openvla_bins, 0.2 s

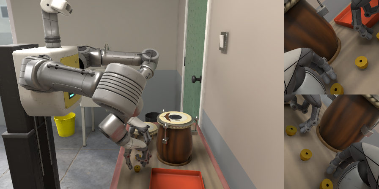R -23 300 907, 1 96 28, 91 -12 39, 42, tips 14 22 134, 26 79 135, 6 79 135, -11 43 70. L -16 253 1071, 0 96 29, -95 -9 31, 41, tips 14 -22 134, 25 -79 135, 7 -80 135, -11 -44 71. Base. Camera 595, -1 -96 -28

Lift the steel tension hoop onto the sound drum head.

128 128 128 128 128 128 103 128 128 128 128 128 128 129 128 128 128 128 129 129 127 129 128 128 128 102 128 128 128 128 128 128 128 128 128 128 128 128 128 128 128
